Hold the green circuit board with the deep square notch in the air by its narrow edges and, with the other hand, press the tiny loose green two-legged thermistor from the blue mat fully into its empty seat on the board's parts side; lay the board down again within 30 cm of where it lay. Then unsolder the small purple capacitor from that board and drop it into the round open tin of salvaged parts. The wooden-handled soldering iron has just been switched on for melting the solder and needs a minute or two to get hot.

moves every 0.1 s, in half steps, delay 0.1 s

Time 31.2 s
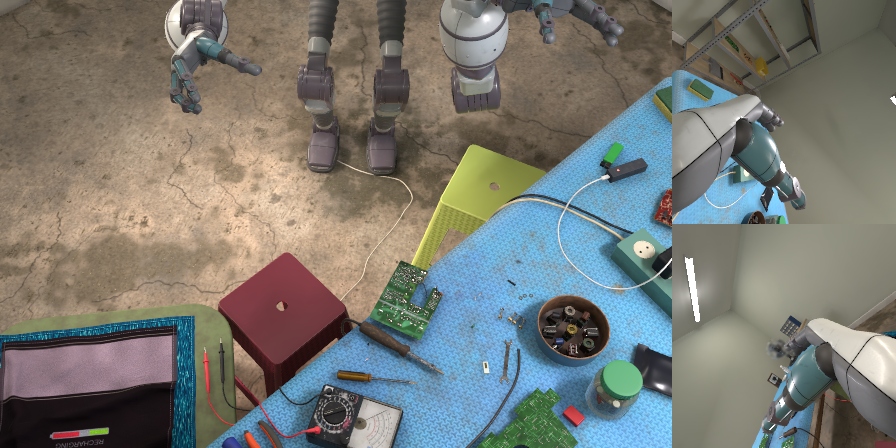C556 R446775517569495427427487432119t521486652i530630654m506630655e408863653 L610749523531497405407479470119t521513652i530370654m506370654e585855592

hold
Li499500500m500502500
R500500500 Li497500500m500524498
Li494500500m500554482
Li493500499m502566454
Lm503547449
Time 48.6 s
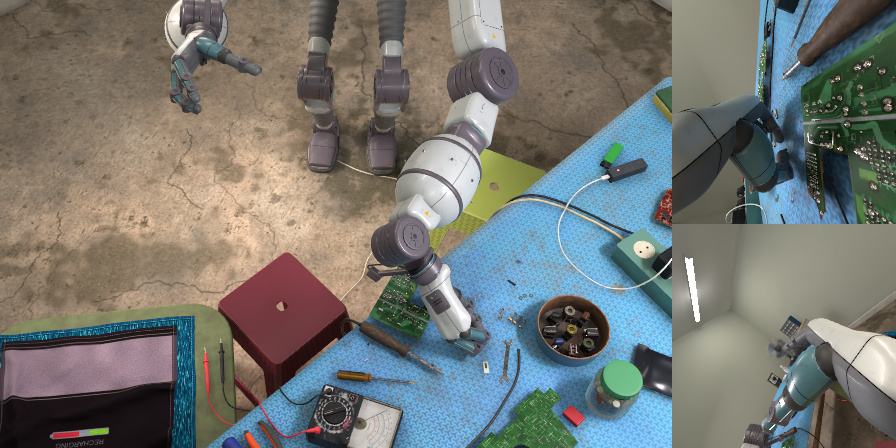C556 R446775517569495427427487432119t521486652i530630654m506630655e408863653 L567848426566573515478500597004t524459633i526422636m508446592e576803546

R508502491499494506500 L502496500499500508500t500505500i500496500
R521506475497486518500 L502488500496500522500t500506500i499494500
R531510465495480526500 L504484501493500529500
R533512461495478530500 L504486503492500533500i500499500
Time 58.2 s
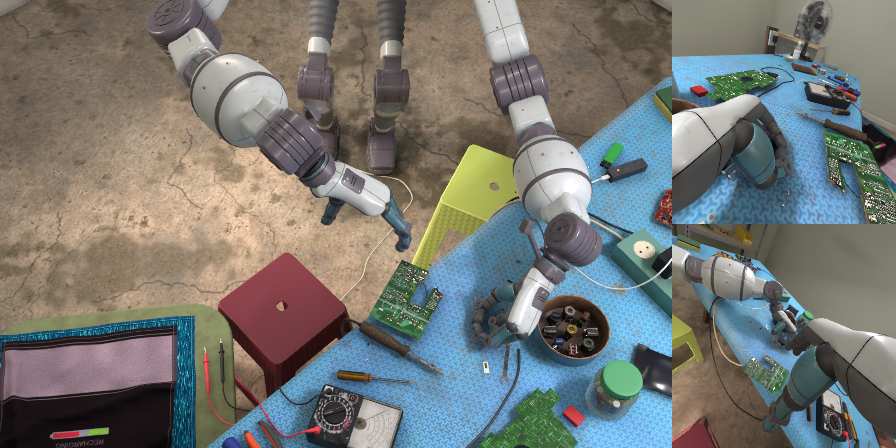C556 R512800452504600498595496468119t521486652i530630654m506630654e424772550 L566847426427568501502500600000t524453633i528434635m509446585e601824564

L496500499499500504500
L496498499
L498496500
L500492500
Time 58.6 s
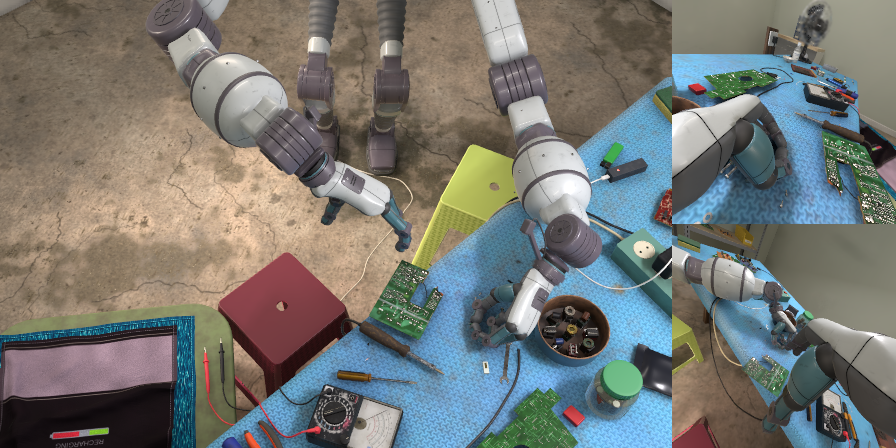C556 R512800452504600498595496468119t521486652i530630654m506630654e424772550 L565847426425567501502500600000t524453633i528434635m509446585e601824564

L500486500
L500480500
L500474500
L500464500
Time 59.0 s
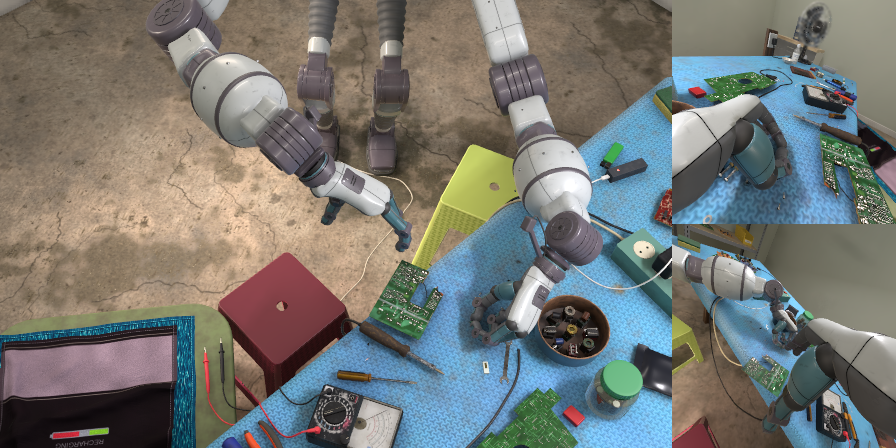C556 R512800452504600498595496468119t521486652i530630654m506630654e424772550 L565844426425567501502500600000t524453633i528434635m509446585e601824563

L504448501500500498500
L508432501501500494500
L514410501500500490500
L518398501500500488500
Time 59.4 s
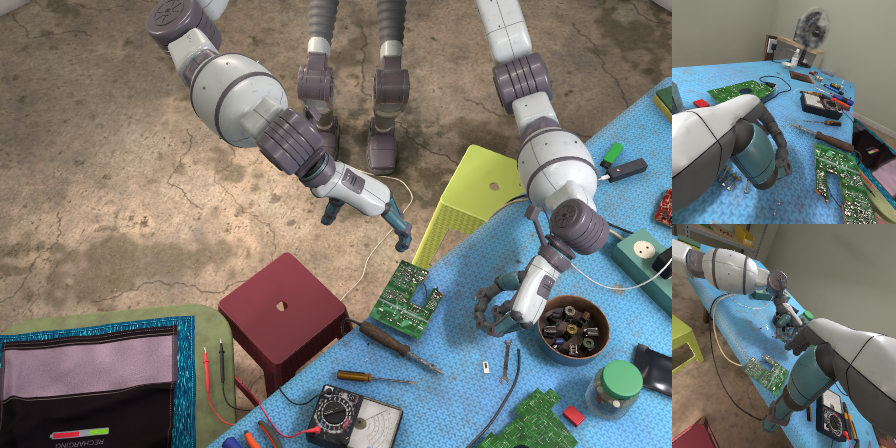C556 R512800452504600498595496468119t521486652i530630654m506630654e424772550 L566832426427569501502500600000t524453633i528434635m509446585e604820562

L522396502500500486500
L522402502500500486500
L518418501500500488500
L516436501500500490500
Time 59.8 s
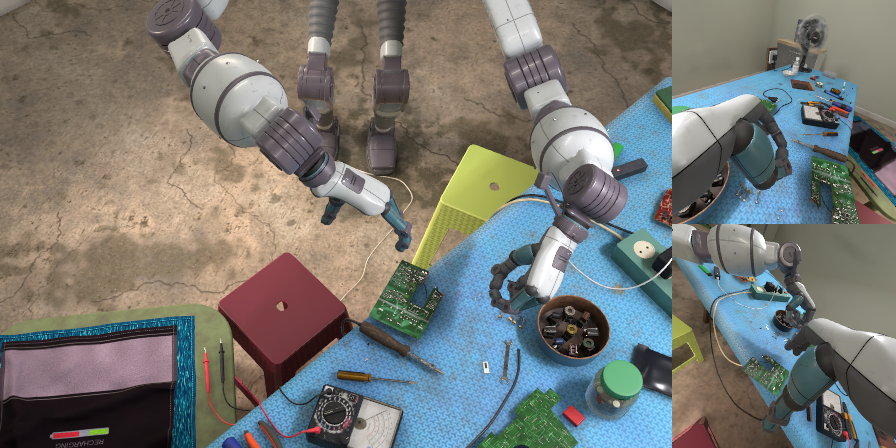C556 R512800452504600498595496468119t521486652i530630654m506630654e424772550 L571811426434576501501500600000t524453633i528434635m509446585e609810558

L512452502499502494500
L508464501501502496500
L504482501
L500494498500500498500
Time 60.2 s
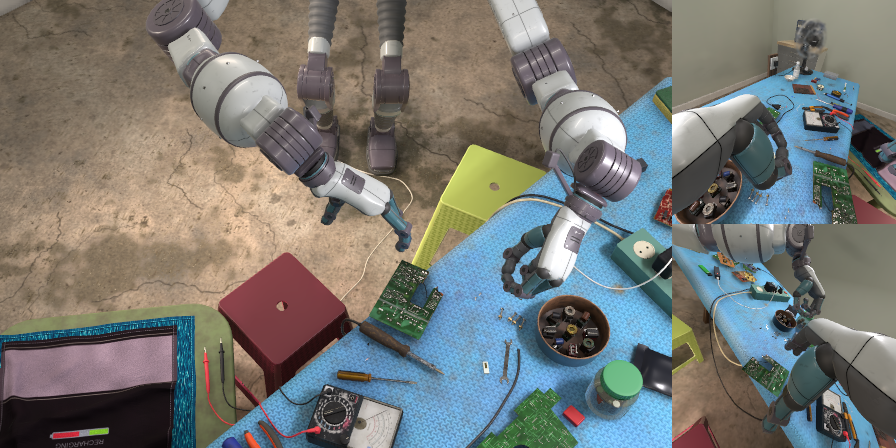C556 R512800452504600498595496468119t521486652i530630654m506630654e424772550 L573801427438578501502500600000t524453633i528434635m509446585e610806556

L500500498
L500500500
R500502500
R500512500e511532498 L500512500e500512500
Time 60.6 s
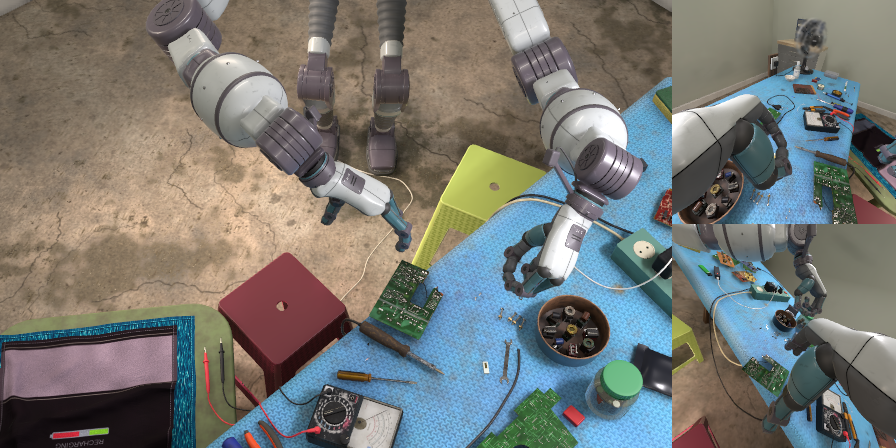C556 R512800452504600498595496468119t521486652i530630654m506630654e424772550 L573801427438579501502500600000t524453633i528434635m509446585e610805556

R500528500e519570495 L500530498e496532497
R500550498502500500500e523596494 L500550498e494552497
R499560496e523598494 L499560496e494562497
R500558498e519592495 L498556498e495560495
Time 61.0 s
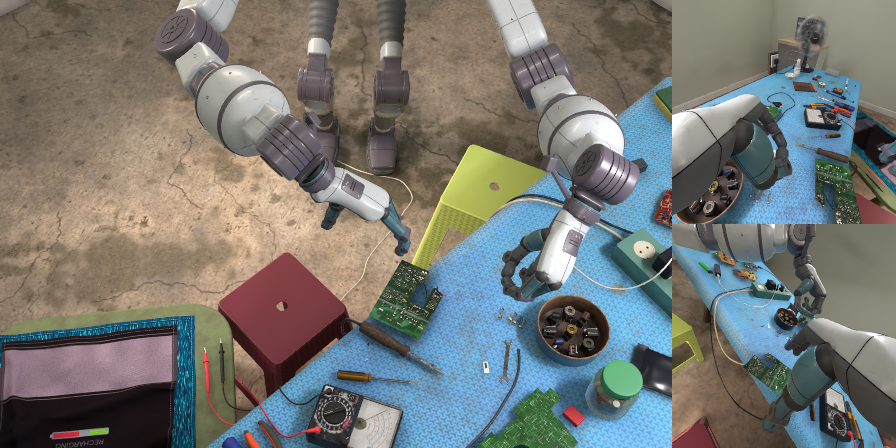C556 R512807452504600499595495468119t521486652i530630654m506630654e429790549 L573809426439579501502500600000t524453633i528434635m509446585e609815556

R500546500e513576494 L500544502e497556493
R500540502e512570492 L500538502500500500500e499552494
R500540500e512568492 L500540500e499552494
R500540500e510566492 L500540498e499552492
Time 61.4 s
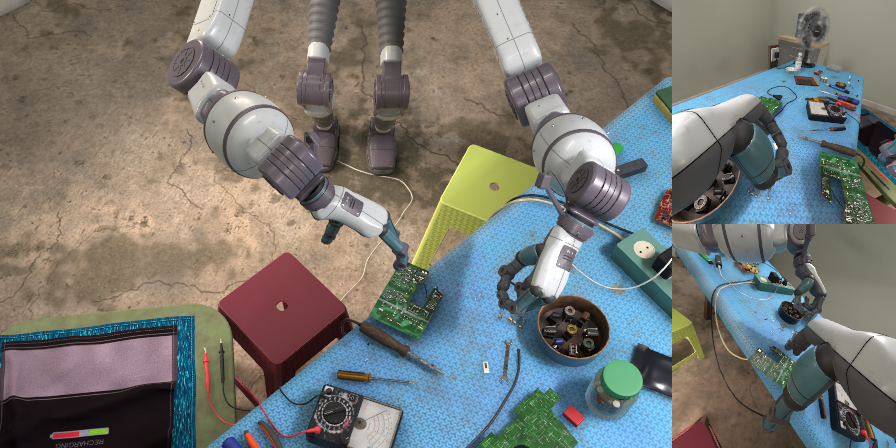C556 R512819452504600499595495468119t521486652i530630654m506630654e431806548 L573820426439579501502500600000t524453633i528434635m509446585e609827555

R500538500e512566492 L500536500e501552492
R500530500e514566490 L500530502e501552492
R502518502e514558488 L500518502e502546488
R502504502e514534492 L500504500e499524492
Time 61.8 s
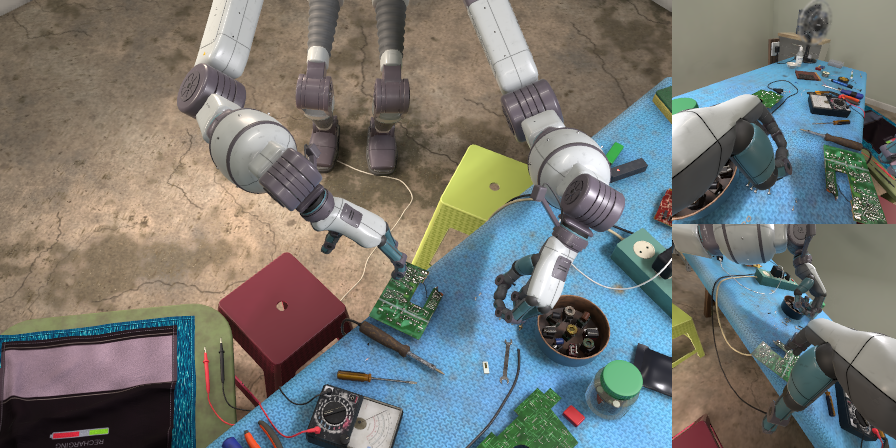C556 R512825452505600499595495468119t521486652i530630654m506630654e434820546 L573826426439579501502500600000t524453633i528434635m509446585e609838553

Re509510497 L500494500
R500494502
R500500502
L500508500500500500500
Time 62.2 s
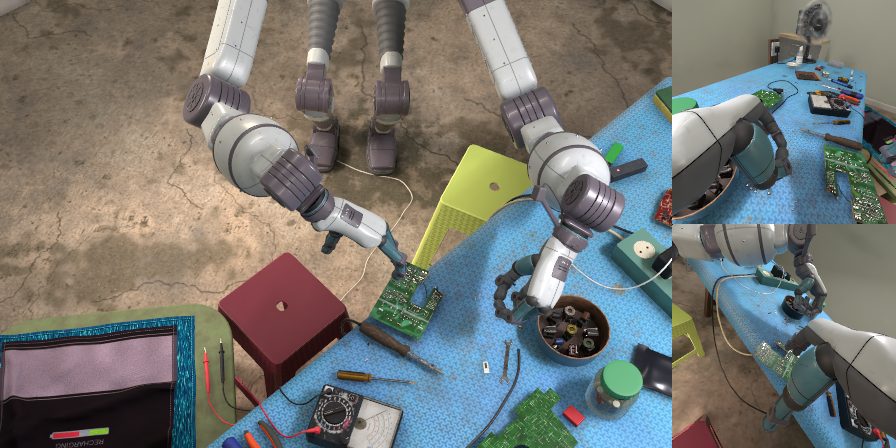C556 R512824453504600498595495468119t521486652i530630654m506630654e435821546 L573825427439579501502500600000t524453633i528434635m509446585e609838552

R506508491
R530510467 L500500500
R555516441
R565522430
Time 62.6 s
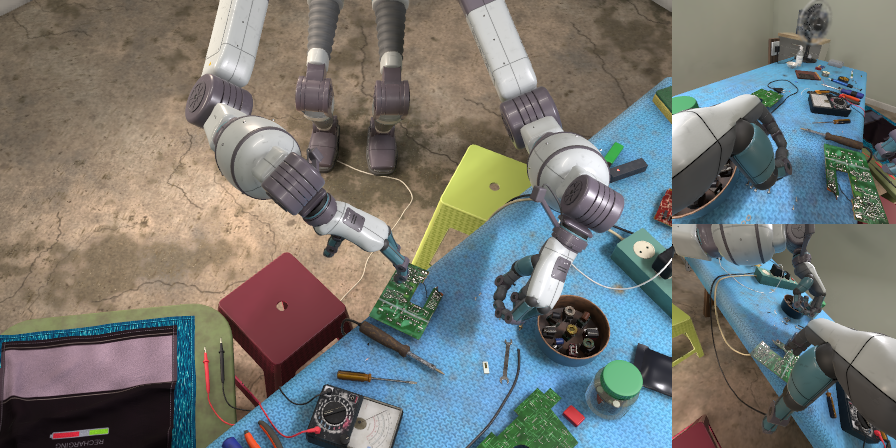C556 R516826448504600499595496468119t521486652i530630654m506630654e443816543 L573826427439579501502500600000t524453633i528434635m509446585e609838552

R561524434498500502500 L500504498
R548520448
R536518460
R523520472
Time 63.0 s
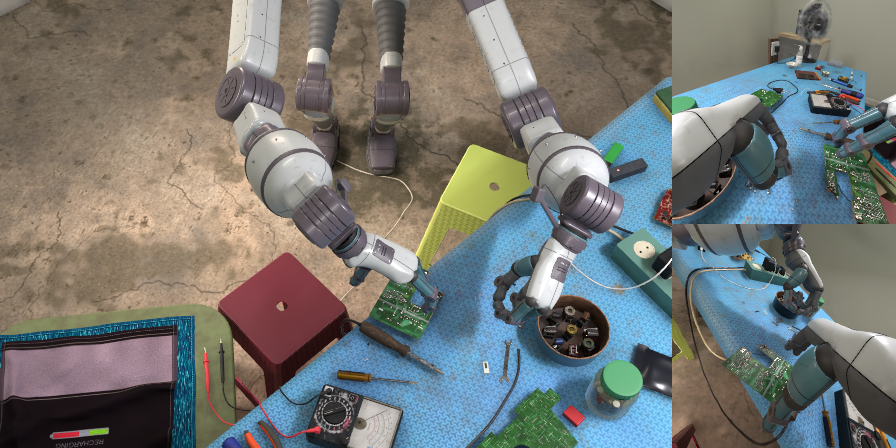C556 R528831436504600499595496468119t521486652i530630654m506630654e458806539 L573826426439579501502500600000t524453633i528434635m509446585e609838552

R516522480e519484497 L498502500
R508520487e504488499 L498502500
R506514491e500492498
R505512495e500496498
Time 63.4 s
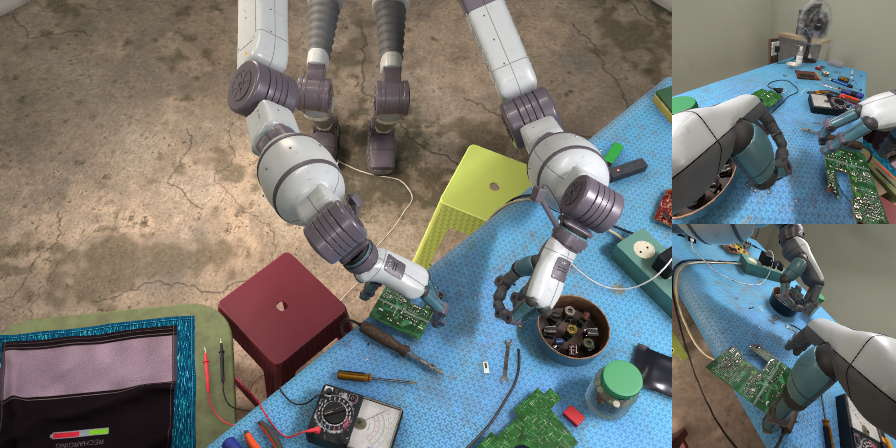C556 R531835432503600498595496468119t521486652i530630654m506630654e461803538 L573826427439579501502500600000t524453633i528434635m509446585e609838552

R505510497e500496500
Re498496500
R500500500
hold
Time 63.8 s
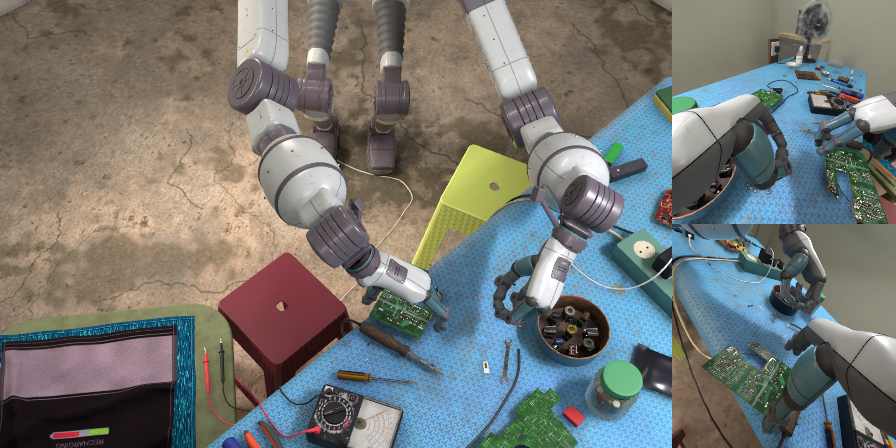C556 R531836431503600498595496468119t521486652i530630654m506630654e461802538 L573826427439579501502500600000t524453633i528434635m509446585e609838552

hold
hold
hold
hold
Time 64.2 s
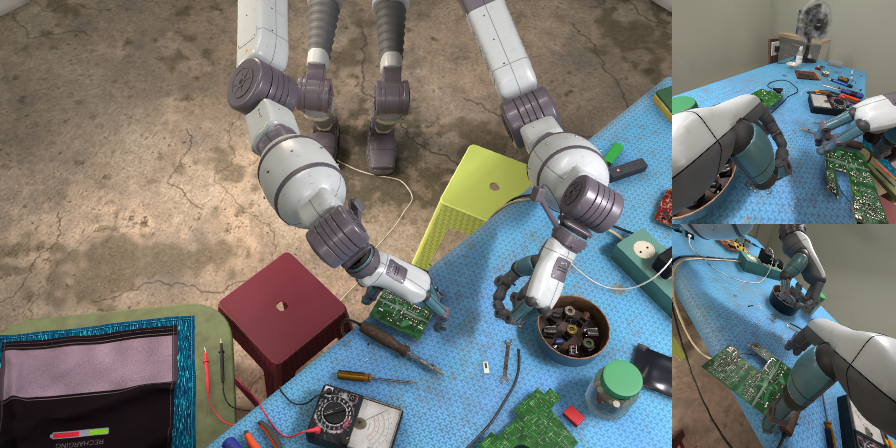C556 R531836431503600498595496468119t521486652i530630654m506630654e461802538 L573826427439579501502500600000t524453633i528434635m509446585e609838552

R498500500
hold
hold
R500502500
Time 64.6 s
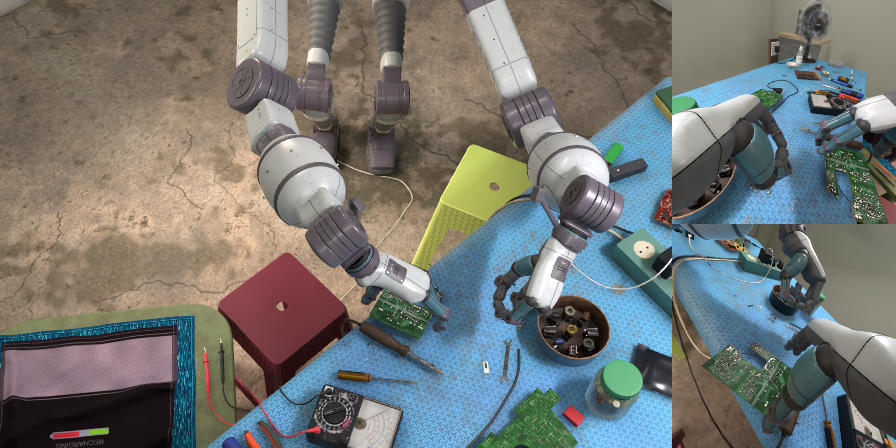C556 R531836431503600498595496468119t521486652i530630654m506630654e461802538 L573826427439579501502500600000t524453633i528434635m509446585e609838552

R502514502500502500500
R501526506500504500500
R499532508
R497530508500502500500
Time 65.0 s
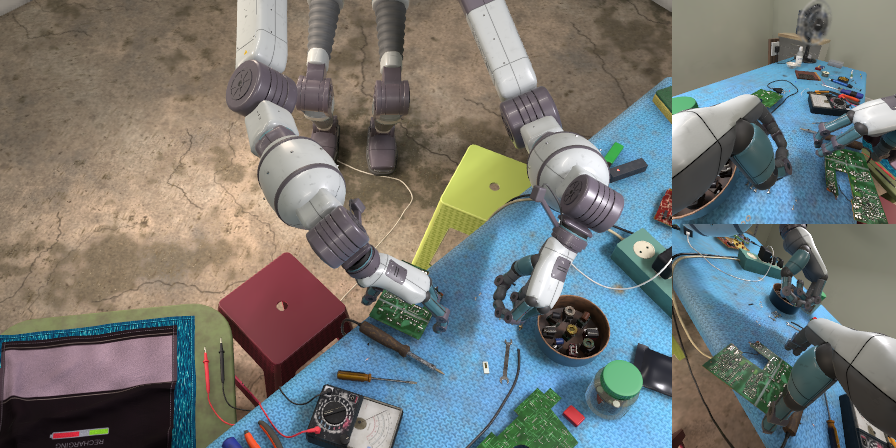C556 R531840432503600498594496467119t521486652i530630654m506630654e459807539 L573826427439579501502500600000t524453633i528434635m509446585e609838552

R499518504500502500500
hold
hold
hold
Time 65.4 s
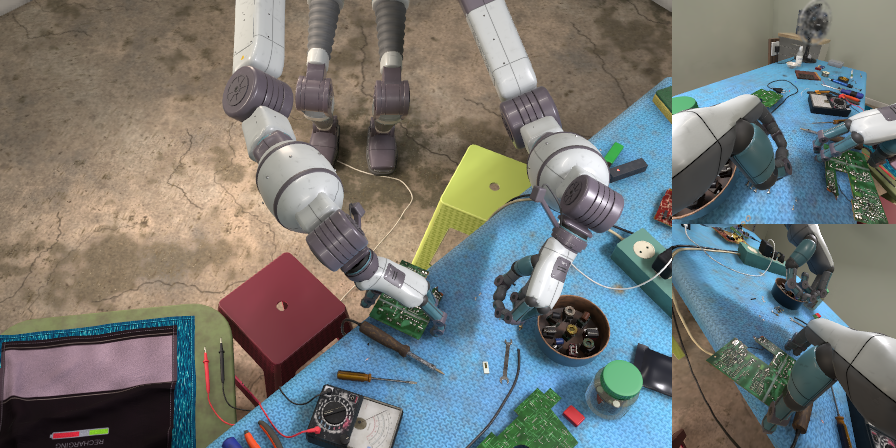C556 R531843432503600498594496466119t521486652i530630654m506630654e458809539 L573826427439579501502500600000t524453633i528434635m509446585e609838552

hold
R500504500
R500506500
R500508500
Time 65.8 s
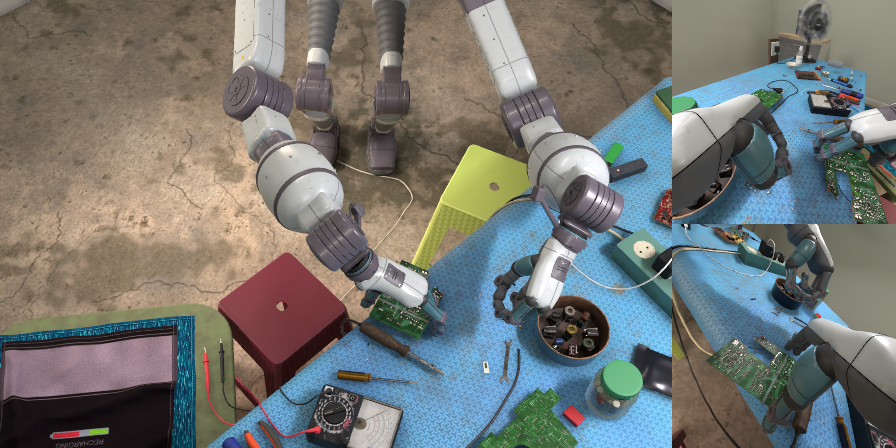C556 R531844433503600498594496466119t521486652i530630654m506630654e458809540 L573826427439579501502500600000t524453633i528434635m509446585e609838552

R500508500
R500508500
R500508500
R500508500
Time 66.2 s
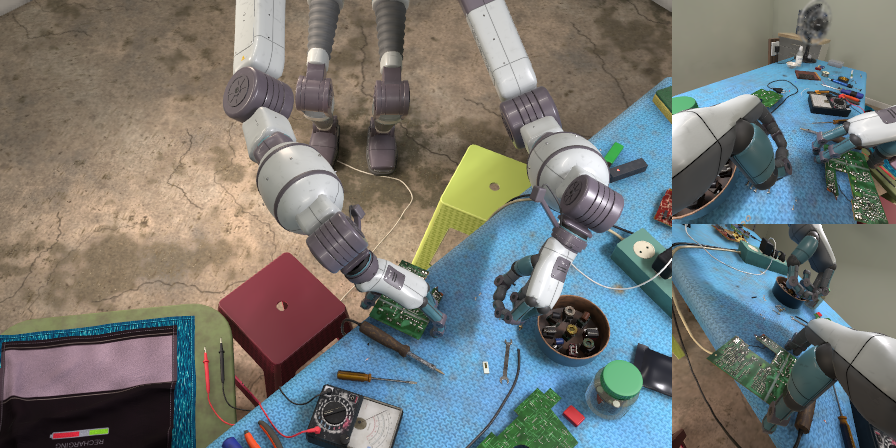C556 R531845432503600498594496466119t521486652i530630654m506630654e458810540 L573826427439579501502500600000t524453633i528434635m509446585e609838552

R500510500
hold
R500500500
hold
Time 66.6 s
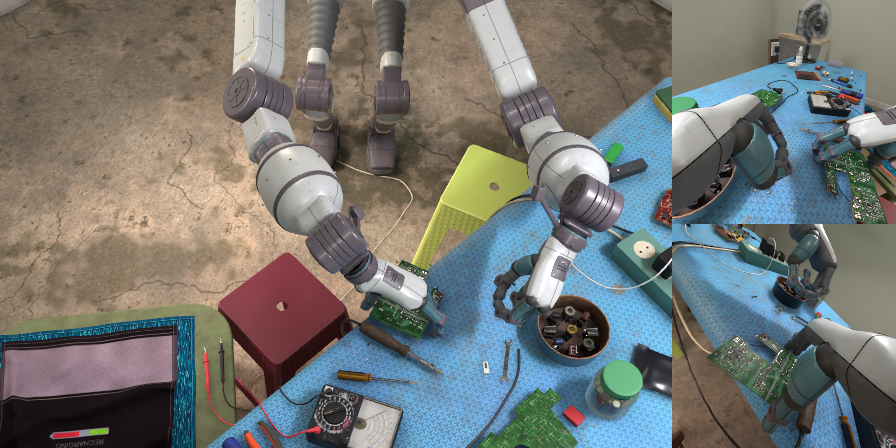C556 R531845432504600497594495466119t521486652i530630654m506630654e458811540 L573826427439579501502500600000t524453633i528434635m509446585e609838552

hold
hold
hold
hold
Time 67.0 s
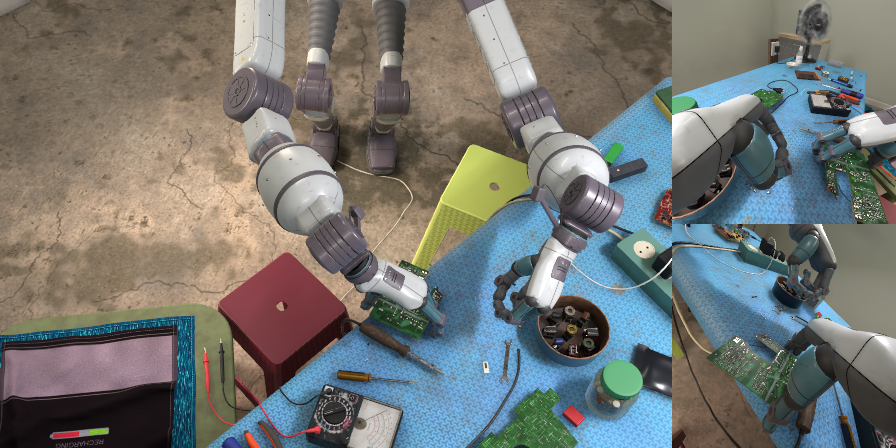C556 R531845433504600498594496466119t521486652i530630654m506630654e458810540 L573826427439579501502500600000t524453633i528434635m509446585e609838552

R500498500t500502501i500498501m500497500
Rt500505501i500495501m500495500
R500496500t500504501m500495500
R500498500t500505501i500495500m500495500
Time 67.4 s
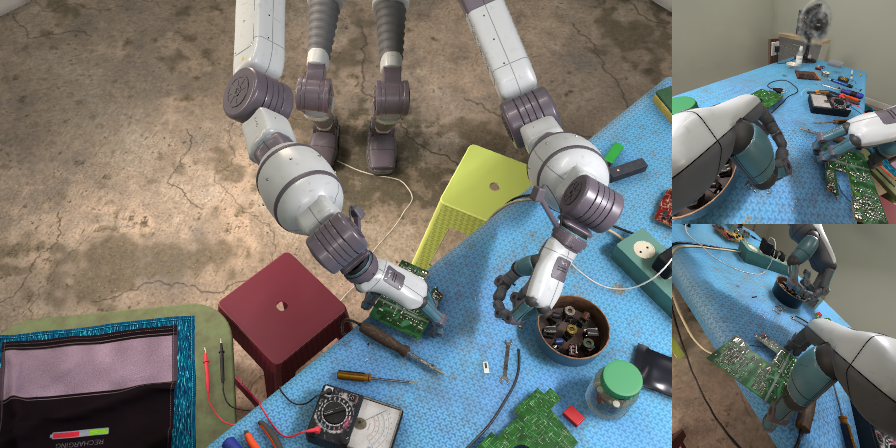C556 R531845433503600498594496466115t522491653i530625655m506626654e458810540 L573826427439579501502500600000t524453633i528434635m509446585e609838552

Rt500506500i500495500m500495500
Ri500495500m500495500
Rt500499500i500501500m500495500
Rm500495500
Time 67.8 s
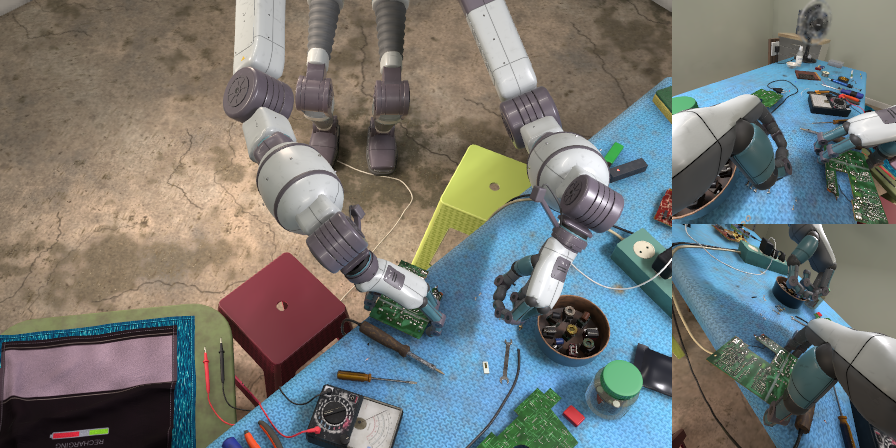C556 R531845433503600498594496466108t522494653i530622654m506621654e458810540 L573826427439579501502500600000t524453633i528434635m509446585e609838552

Rm500495500
Rt500502500i500498500m500499500
Rt500515502i500491501m500497500
R500496500t500528503i500483502m500493500
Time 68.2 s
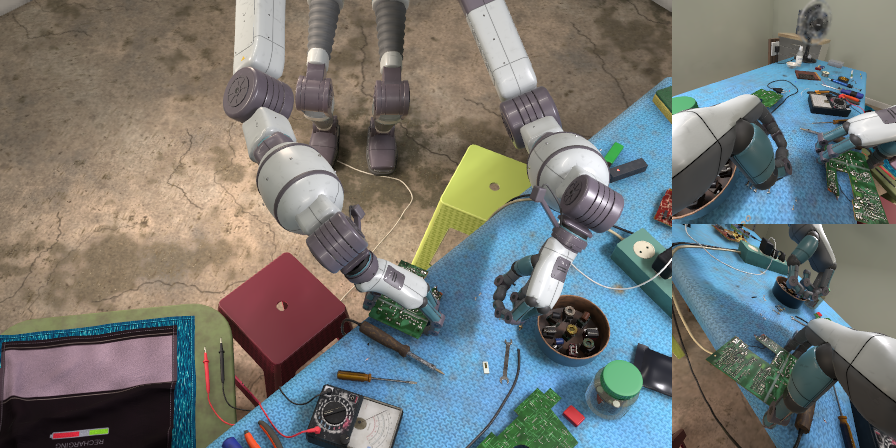C556 R531845433503600498594496466108t522492653i530622654m506618654e458810540 L573826427439579501502500600000t524453633i528434635m509446585e609838552

R500494500t501536502i499478503m500489500
R500488500t501534502m500488500
R500486500t502533501i499476502m500488500
R500480500
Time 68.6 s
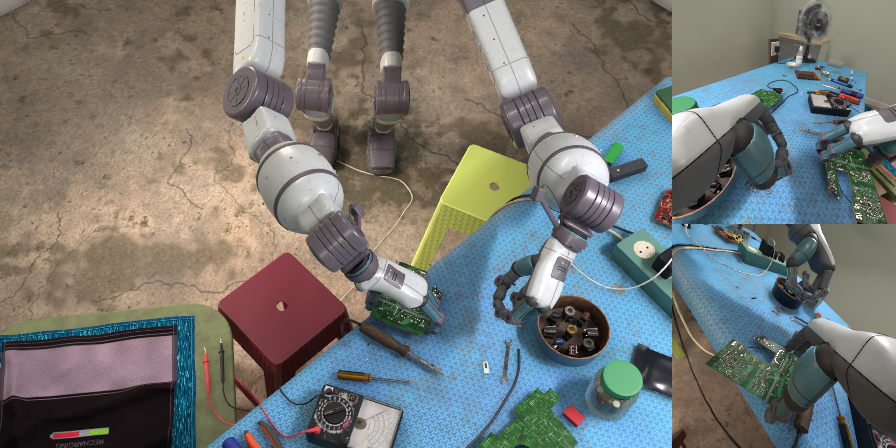C556 R531843433503600498594496466101t521497654i530621655m506615655e458809539 L573826427439579501502500600000t524453633i528434635m509446585e609838552

R500480500
R500486500
hold
hold
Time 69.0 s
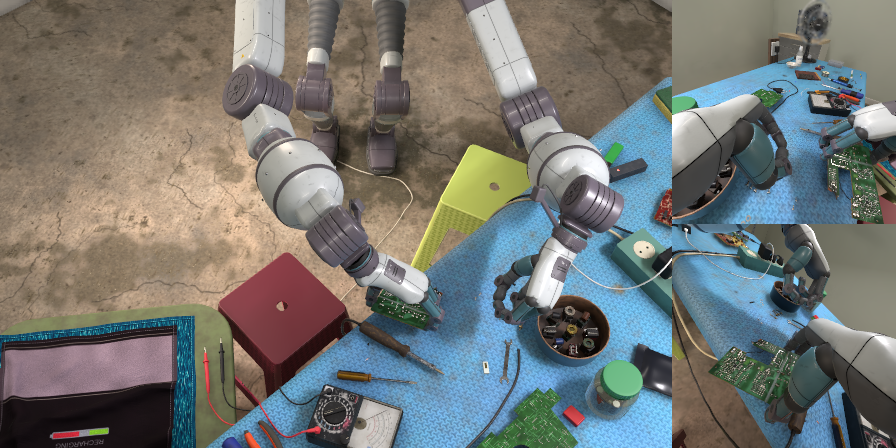C556 R531840433503600498594496466099t521497654i530621655m505612655e458807539 L573826427439579501502500600000t524453633i528434635m509446585e609838552

R500488500
R500476500
R500466500
R500466500
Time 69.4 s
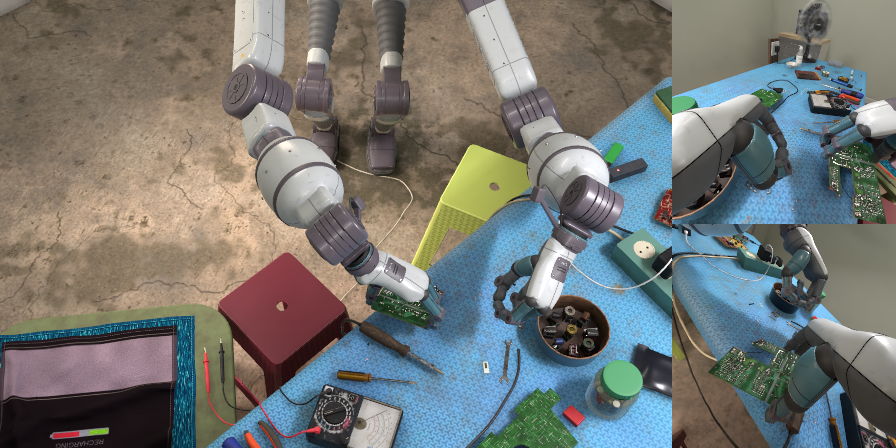C556 R531837433503600498594496466099t521497654i530621655m505612655e458805539 L573826427439579501502500600000t524453633i528434635m509446585e609838552

R500470500
R500480500
R500490500
hold
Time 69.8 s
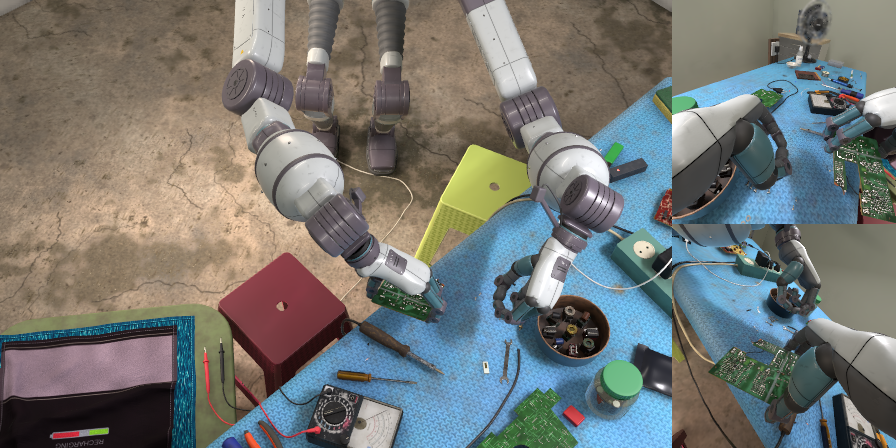C556 R531831433503600498594496466099t521497654i530621655m505612655e459803538 L573826427439579501502500600000t524453633i528434635m509446585e609838552

hold
R500488500505502495500
R500478500508502489500
R496470501513504482500i498475502m501493500
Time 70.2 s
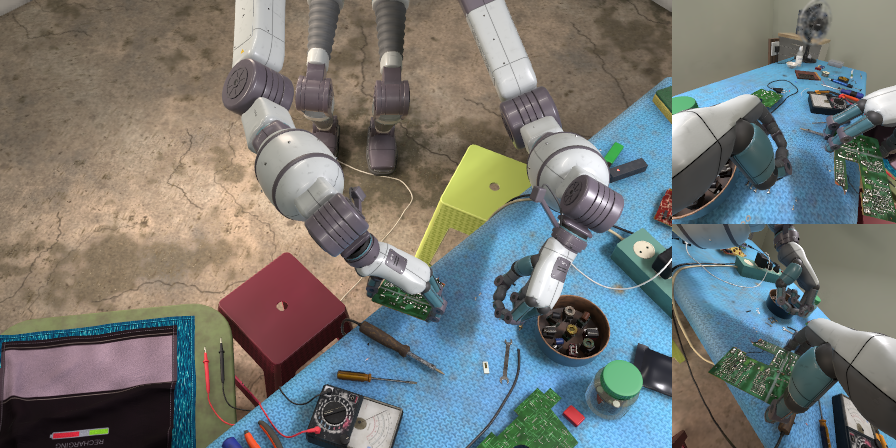C556 R531829433507600501593494465099t521497654i530621655m505612655e459802538 L573826426439579501502500600000t524453633i528434635m509446585e609838552

R495472503518506477500
R493476503521508473500
R493484505521508473500
R493488507523508472500
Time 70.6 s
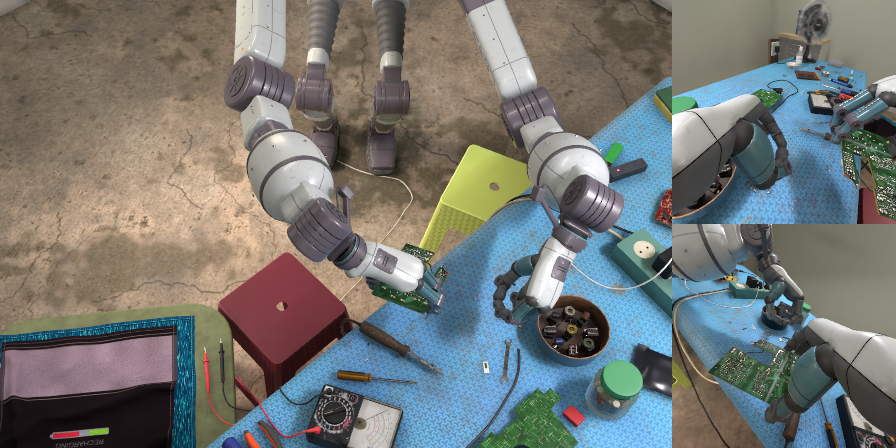C556 R531823434525596514589483458099t521497654i530621655m506612655e459801538 L573826427439579501502500600000t524453633i528434635m509446585e609838552

R493490507523508472500
R493492507521508471500
R492494509521508471500
R492494509523508472500 L498496502
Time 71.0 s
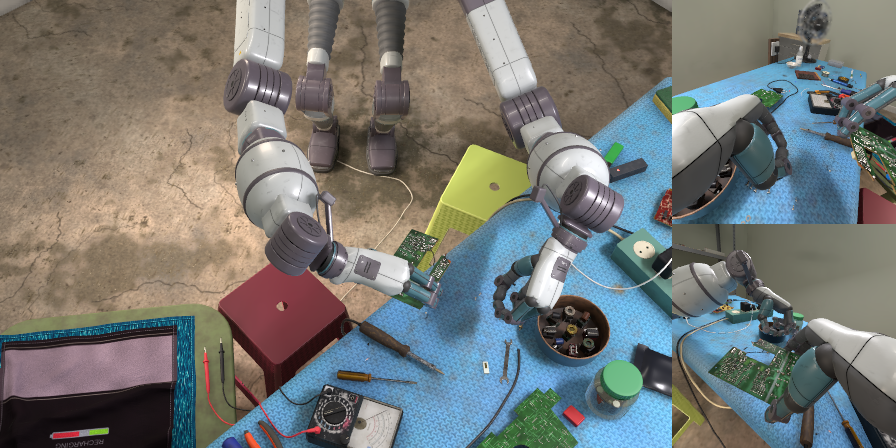C556 R530821436543586525583473450099t521497654i530621655m506612655e458805539 L573826427438579501502500600000t524453633i528434635m509446585e609838552

R494492509523508472500 L497492504500500498500
R496494509523508472500 L497488508
R496496509523508472500 L494486509500498498500
R494496509523508472500 L492484509500498498500
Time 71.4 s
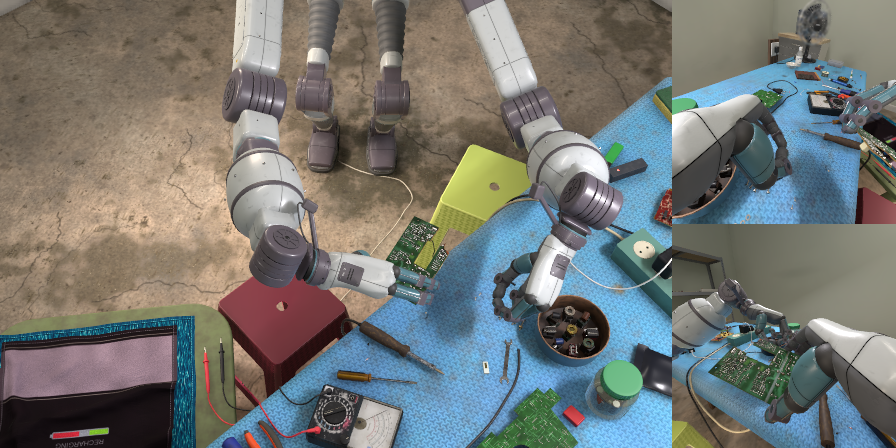C556 R530819438562570536573466440099t521497654i530621655m506612655e456812540 L572824428439579501502500600000t524453633i528434635m509446585e609838552

R494494511521508471500e483550515 L492480509501500496500
R494496511521508471500 L492474513501500496500
R496496509521508471500 L489468516501498496500
R497496508523508472500 L486464520503498494500
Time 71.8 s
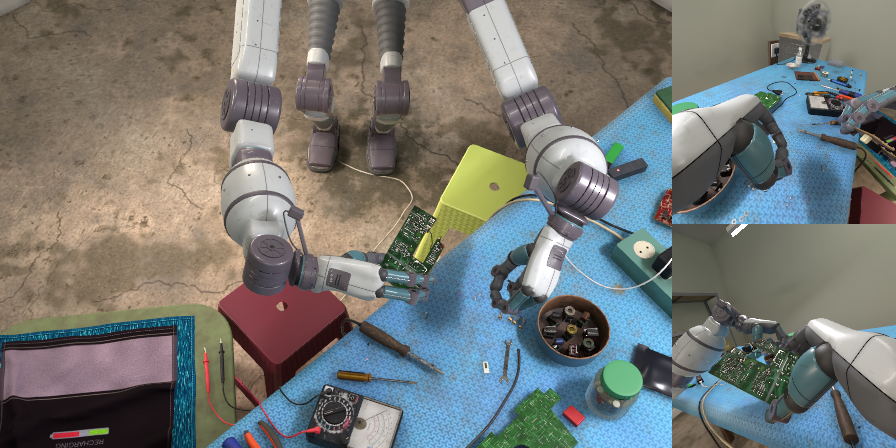C556 R530817441578547542560463429099t521497654i530621655m506612655e453823544 L570819431442581501500499600000t524453633i528434635m509446585e609837552

R497496506523508472500 L484458522503498492500
R497498504523508472500 L481450525501498492500
R500498502521508471500 L479446527501498492500
R502500500521508471500 L479446529501498492500
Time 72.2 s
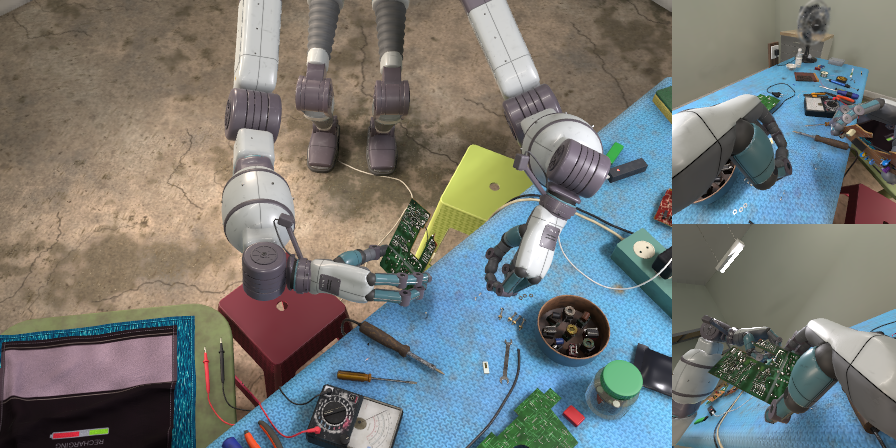C556 R530815442587526543550464421099t521497654i530621655m506612655e454834548 L567810435445584501499498600000t524453633i528434635m509446585e610834550

R502500498522508469500 L475452526503498492500
R505500497524508470500 L471460523503498494500
R505500493523508472500e510540522 L466468518501498494500
R505500493521508471500e502536521 L465482514
